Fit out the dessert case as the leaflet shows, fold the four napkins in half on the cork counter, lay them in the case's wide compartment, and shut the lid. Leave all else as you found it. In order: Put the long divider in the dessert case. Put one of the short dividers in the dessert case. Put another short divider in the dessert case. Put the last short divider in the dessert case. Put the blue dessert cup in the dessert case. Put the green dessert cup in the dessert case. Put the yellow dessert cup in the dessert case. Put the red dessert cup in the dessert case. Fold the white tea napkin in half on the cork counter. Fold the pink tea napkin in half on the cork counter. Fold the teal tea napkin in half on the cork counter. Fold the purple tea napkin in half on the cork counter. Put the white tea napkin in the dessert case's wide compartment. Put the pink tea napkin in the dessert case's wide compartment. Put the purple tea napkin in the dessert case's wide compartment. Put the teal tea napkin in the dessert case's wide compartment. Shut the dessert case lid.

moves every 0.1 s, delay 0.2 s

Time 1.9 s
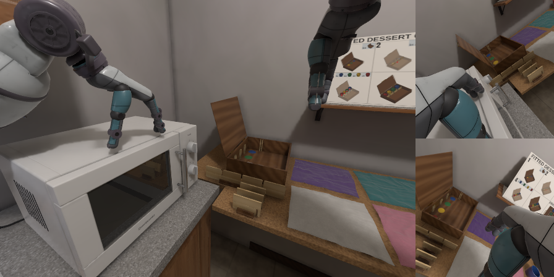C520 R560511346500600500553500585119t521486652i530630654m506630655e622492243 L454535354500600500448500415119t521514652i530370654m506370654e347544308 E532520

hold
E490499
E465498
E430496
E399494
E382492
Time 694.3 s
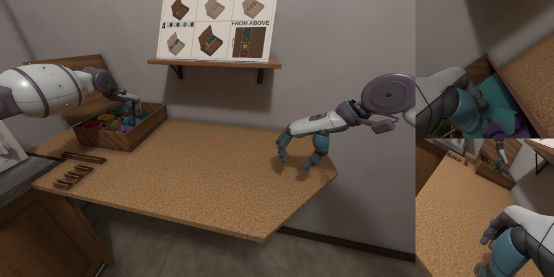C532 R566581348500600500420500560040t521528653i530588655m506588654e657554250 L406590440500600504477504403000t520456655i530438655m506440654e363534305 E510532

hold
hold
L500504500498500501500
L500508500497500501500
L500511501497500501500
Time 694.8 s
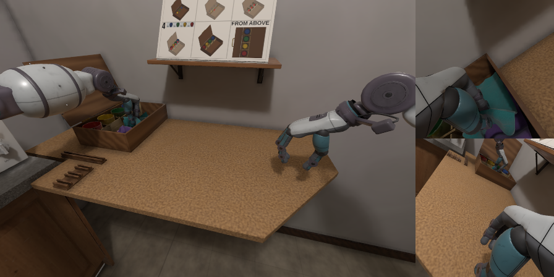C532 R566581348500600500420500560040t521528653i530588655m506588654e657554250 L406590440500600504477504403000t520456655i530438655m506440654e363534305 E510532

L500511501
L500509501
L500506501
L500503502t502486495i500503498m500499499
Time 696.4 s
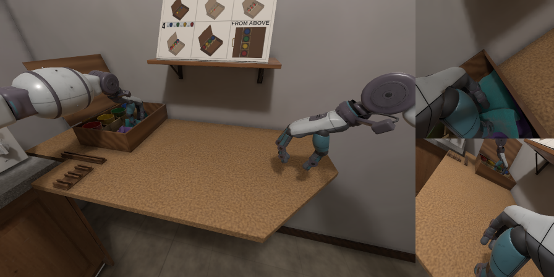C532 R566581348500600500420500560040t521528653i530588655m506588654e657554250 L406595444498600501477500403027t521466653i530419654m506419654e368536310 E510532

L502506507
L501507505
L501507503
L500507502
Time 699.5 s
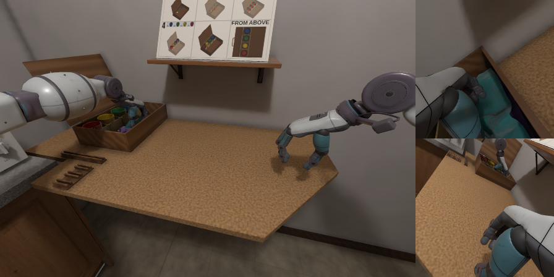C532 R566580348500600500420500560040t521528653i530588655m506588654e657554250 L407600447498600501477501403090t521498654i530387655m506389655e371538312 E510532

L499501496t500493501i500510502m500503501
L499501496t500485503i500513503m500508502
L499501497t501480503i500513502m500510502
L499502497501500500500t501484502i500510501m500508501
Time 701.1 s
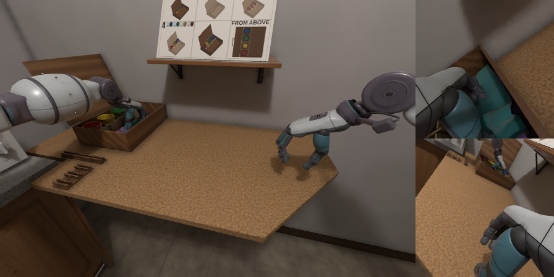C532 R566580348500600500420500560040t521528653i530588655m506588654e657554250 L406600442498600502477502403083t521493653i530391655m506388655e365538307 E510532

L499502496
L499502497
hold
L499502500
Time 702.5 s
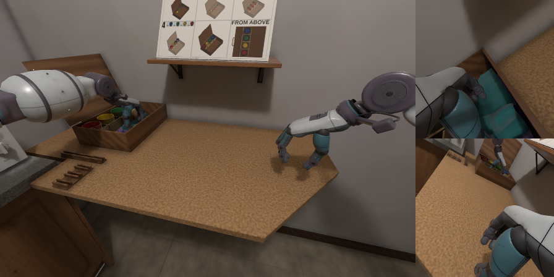C532 R566580348500600500420500560040t521528653i530588655m506588654e657553250 L405595440499600503477502403085t521494654i530390655m506389655e363537305 E510532

L495471490t501493500i500506500m500508500e492487492
L492469488501500499500t500490500i500509500m500510500e490486489
L491466487t500490500i500509500m500511500
L489466485502500499500t500491500i500509500m500506500
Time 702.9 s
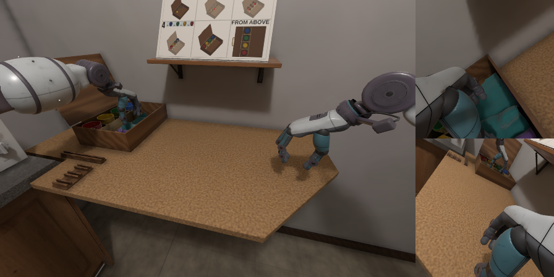C532 R566580348500600500420500560040t521528653i530588655m506588654e657553250 L404583436498600502477501403076t522490654i530394655m506395655e360533302 E510532

L489465485502500499500t500492500i500504500m500505500
L488466485502500499500t500498500i500505500m500504500
L489465486502500499500t500498500i500504500
L489466486502500499500t500500499i500503499m500501499e490492487
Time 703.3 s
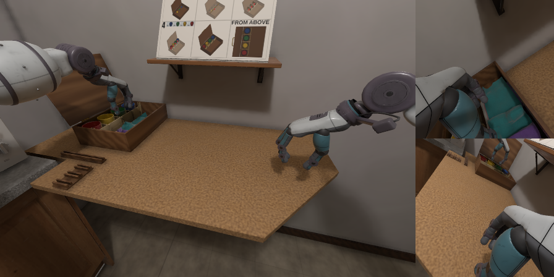C532 R566580348500600500420500560040t521528653i530588655m506588654e657553250 L399569430500600505477505403056t521479654i530403655m506404655e355529296 E510532

L490466486502500498500t500494499i500506499m500502499e491492488
L491472488t500498500i500501500m500501500e493491489
L493481491t500497500i500502500m500501500e496495494
L497489496t500501500i500498500
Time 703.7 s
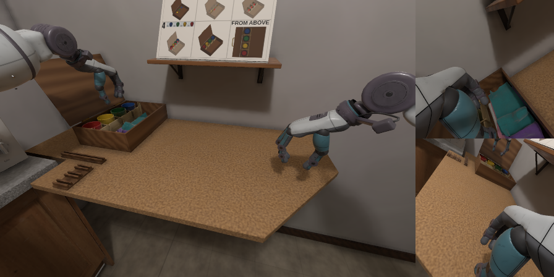C532 R566581348500600500420500560040t521528653i530588655m506588654e657553250 L395555424502600508478508403049t522477653i530409654m506407654e350526290 E510532

L499498499500500500500
Lm500499500
hold
L499500499t500499500i500502500m500501500
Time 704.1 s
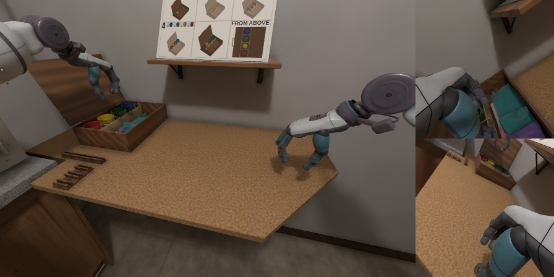C532 R566581348500600500420500560040t521528653i530588655m506588654e657554250 L394551423502600509478509403049t522477653i530407655m506407654e349525288 E510532

L495496495500497500500t500498500m500501500
L489492490499494500500t500493500i500504500m500502500
L482487483498489500500t500499500i500501500
L477484478497486500500t500496500i500503500
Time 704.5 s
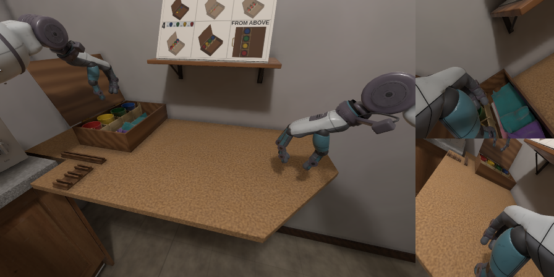C532 R566581348500600500420500560040t521528653i530588655m506588654e657554250 L393550421502600509480509402047t522476653i530409655m506408654e349525288 E510532

L474481475497484500500t500502500i500499500
L474481475497484500500
L474481475497484500500
L474481476497484500500e492493484
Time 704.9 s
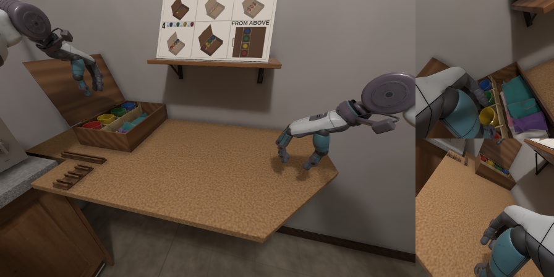C532 R566581348500600500420500560040t521528653i530588655m506588654e657554250 L383544412501600505500505400043t522473653i530411655m506409654e345525282 E510532

L473481476497484500500e494492488
L473482477496484500500e495495489
L472484481496484500500e497503495
L470486486496484500500
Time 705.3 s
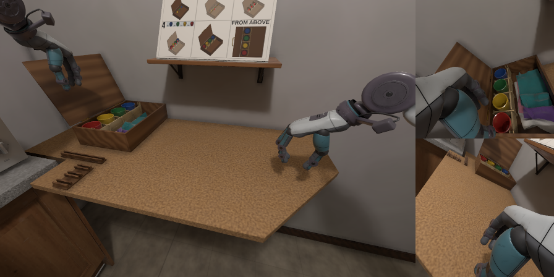C532 R566581348500600500420500560040t521528653i530588655m506588654e657554250 L374537403501600503520502402045t521474653i530409655m506409654e341523275 E510532

L468489491496484499500
L468490494496484499500
L467490494496485499500
L467490494497485499500
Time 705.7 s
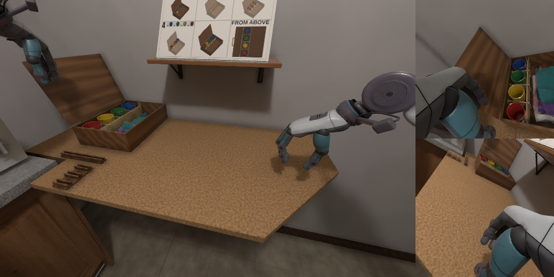C532 R566580348500600500420500560040t521528653i530588655m506588654e657553250 L360530396503600498544497410045t521474653i530409655m506409654e340523273 E510532

L467490495497484499500
L468491497497484499500
L470493501497486499500
L471496505497488499500e508490510
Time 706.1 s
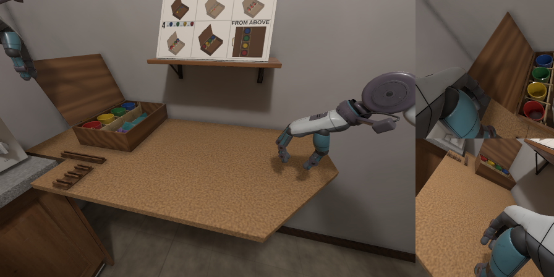C532 R566580348500600500420500560040t521528653i530588655m506588654e657553250 L347526394506600494563492423045t521474653i530409655m506409654e341521275 E510532

L473500511497489499500e511489514
L475501514498490499500e512490514
L481502513499493500500
L486502510500495500500
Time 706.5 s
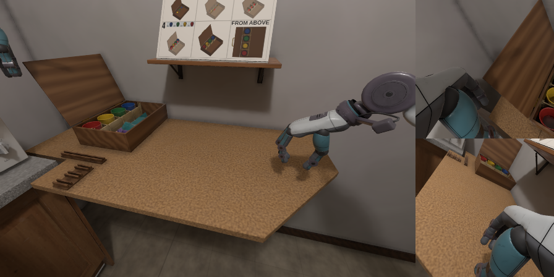C532 R566581348500600500420500560040t521528653i530588655m506588654e657554250 L335525396510599492575487435045t521474653i530409655m506409654e344518279 E510532

L493501506
hold
L500500500500500501500
hold
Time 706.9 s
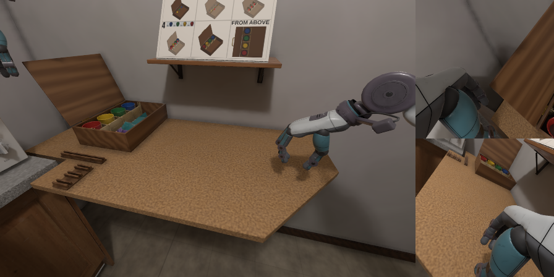C532 R566581348500600500420500560040t521528653i530588655m506588654e657553250 L330525399511599492579486440045t521474653i530409655m506409654e348516283 E510532

hold
L499501503
L498501507
L496502511
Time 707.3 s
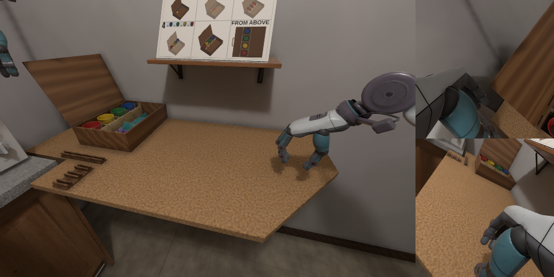C532 R566581348500600500420500560040t521528653i530588655m506588654e657554250 L330525399511599492579486440045t521474653i530409655m506409654e348516283 E510532

L496503514
L498503517
L500502518500500500500
L502501519
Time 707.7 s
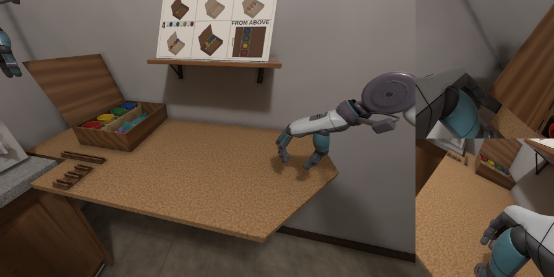C532 R566581348500600500420500560040t521528653i530588655m506588654e657554250 L329526404511599491579486440045t521474653i530409655m506409654e350515287 E510532

L504501519
L506500520
L505500520
L505500520
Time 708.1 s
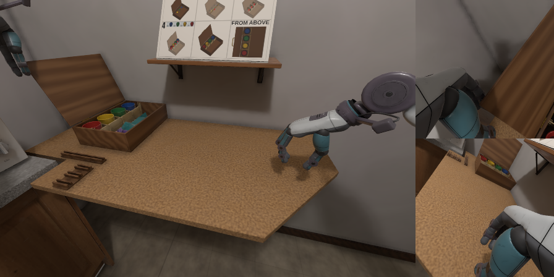C532 R566581348500600500420500560040t521528653i530588655m506588654e657553250 L329527412511599491579486440045t521474653i530409655m506409654e357513294 E510532

L505501519
L504500515
L503500511
hold
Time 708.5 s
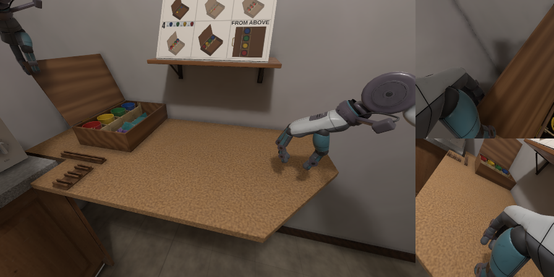C532 R566581348500600500420500560040t521528653i530588655m506588654e657553250 L331527420511599491579486440045t521474653i530409655m506409654e366510302 E510532

L500500502
hold
hold
Lt500499500i500502500m500501500
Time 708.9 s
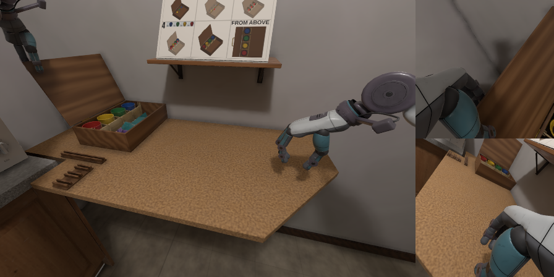C532 R566581348500600500420500560040t521528653i530588655m506588654e657553250 L332527422511599491579486440045t521474653i530409655m506409654e370509305 E510532

L502499499t500496500i500505500m500504500
L504498498
L505498497t500496500i500505500m500504500e494498492
L505498496501500501500t500497500m500504500
L505497496t500497500m500504500
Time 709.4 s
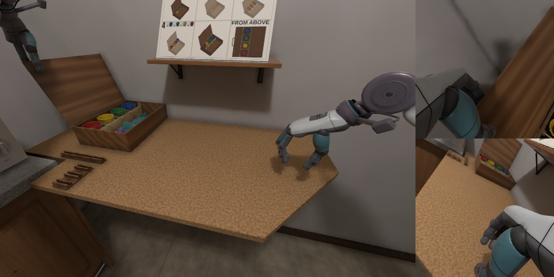C532 R566581348500600500420500560040t521528653i530588655m506588654e657553250 L332527421511599491579486440040t522472653i530413655m506411654e369509304 E510532

L505498497501500501500i500502500m499500500
L506498498501500501500t500501500i500501500m500499500
L507499499501501501500t500501500i500501500m500499500
L507498498501501502500t500496499i500504499m500502500
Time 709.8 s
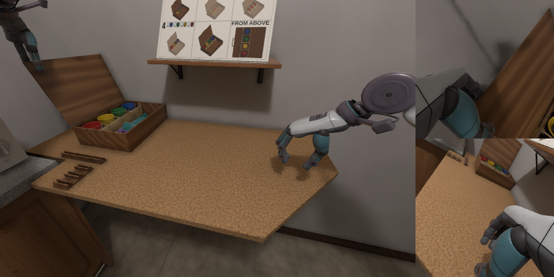C532 R566581348500600500420500560040t521528653i530588655m506588654e657554250 L334526420509599492579488440032t522469653i530416655m506416654e366510301 E510532

L506498498502501502500t500490498i500507498m500504499
L506498498t501487497i500509498m500505499
L506498498501500501500t501491498m500503499
L506498498501500502500t499507502i500495501m500499501
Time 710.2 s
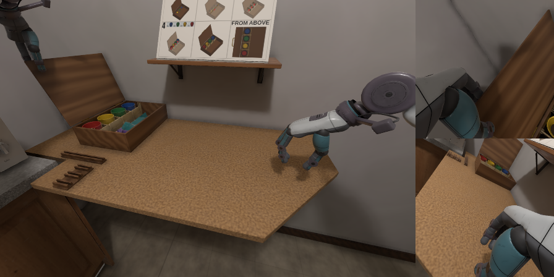C532 R566581348500600500420500560040t521528653i530588655m506588654e657554250 L337525419506600495579492439027t522465652i530418654m506416654e362511299 E510532

L506498498502501502500i500492502
L506498498i500492502
L506498498501501501500i500498500
L506498499501500502500
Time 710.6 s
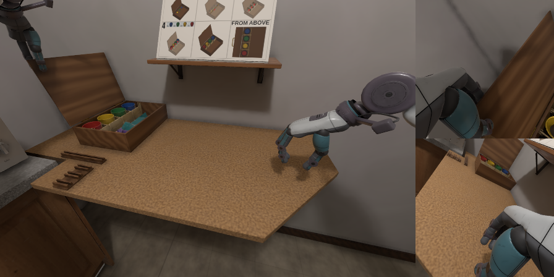C532 R566581348500600500420500560040t521528653i530588655m506588654e657554250 L339525419504600497578495438026t521464653i530418654m506418654e360511297 E510532

L507499499502500502500i500503499
L507499498502501502500
L506499497501501502500
L506498498501501502500i500502500
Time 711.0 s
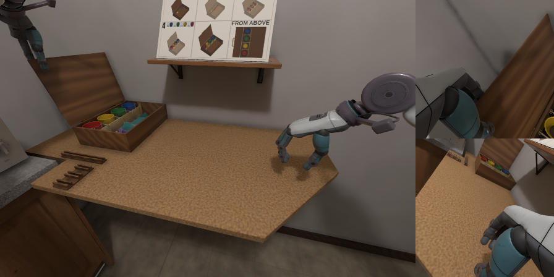C532 R566581348500600500420500560040t521528653i530588655m506588654e657554250 L342524418502600499578498438031t521467653i530415655m506417654e359512295 E510532

L506499499
L507499498502501501500
L507499498502501502500
L506499498
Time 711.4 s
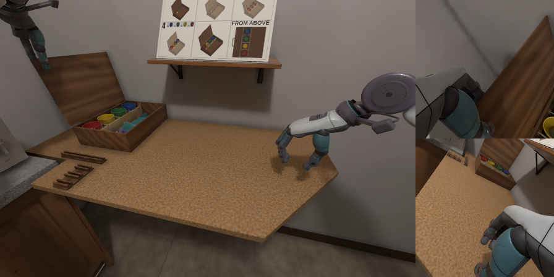C532 R566581348500600500420500560040t521528653i530588655m506588654e657554250 L344524418499600501577501437030t521468653i530417655m506417654e357513294 E510532

L506499498501500502500
L506499498502500502500
hold
L502500499
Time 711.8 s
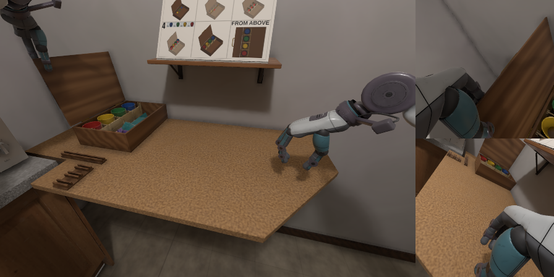C532 R566581348500600500420500560040t521528653i530588655m506588654e657554250 L346523417497600503577504436030t521468653i530417655m506417654e355514292 E510532

hold
hold
L504499499500501501500t501499500m500501500
L507499498501502502500t501497500i500502500
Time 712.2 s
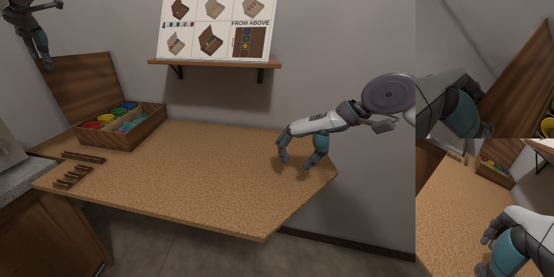C532 R566581348500600500420500560040t521528653i530588655m506588654e657554250 L348523417495600504577507436030t521468653i530417655m506417654e354514291 E510532

L509499497502502503500t501493499i500504499m500502500e495499493
L509499496503501503500t501490497i500507498m500503499
L510499496503501503500t500501500i500501500m500501500
L511500497503502503500i500498501m500499500
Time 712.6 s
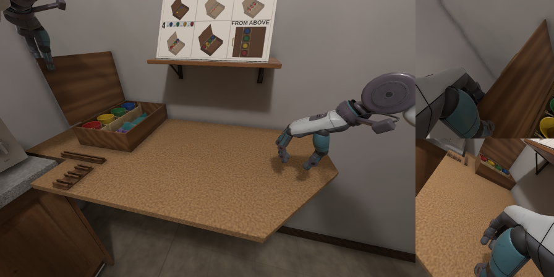C532 R566581348500600500420500560040t521528653i530588655m506588654e657554250 L350523416493600506575509435026t522465653i530418655m506418654e353514290 E510532

L512500497503502503500
L512500497504502504500
L512500496504503504500
L513501496504503505500
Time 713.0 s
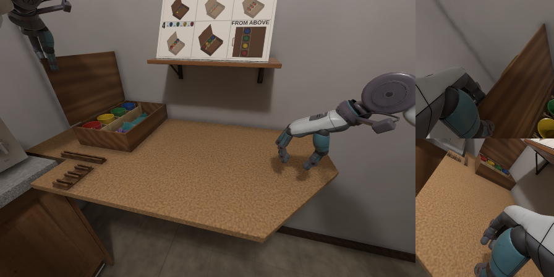C532 R566581348500600500420500560040t521528653i530588655m506588654e657554250 L354522415488599511573516434026t522465653i530419655m506419654e351515288 E510532

L514501496505504505500
L515501496505505505500
L516502494506505505500
L518502494506506506500
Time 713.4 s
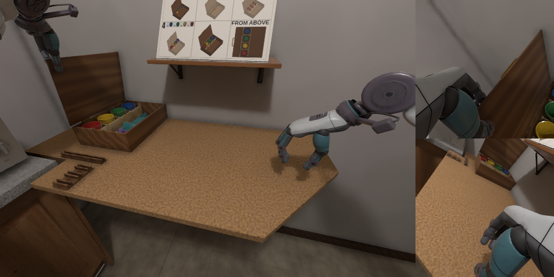C532 R566581348500600500420500560040t521528653i530588655m506588654e657554250 L359522414482597518569525432027t522465653i530418655m506418654e348517285 E510532

L520504493507506506500e491505488
L522504494507506506500t500502500i500498500m500498500
L523506493507506505500
L523507494507506505500
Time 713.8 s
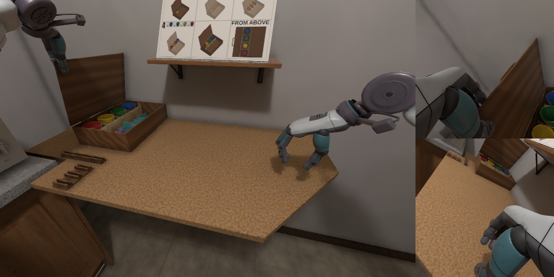C532 R566581348500600500420500560040t521528653i530588655m506588654e657553250 L368523411475592529559539429027t522465653i530418655m506418654e345520280 E510532

L523509493508506505500
L523510493508507505500
L522511492508507505500
L523512493508507505500
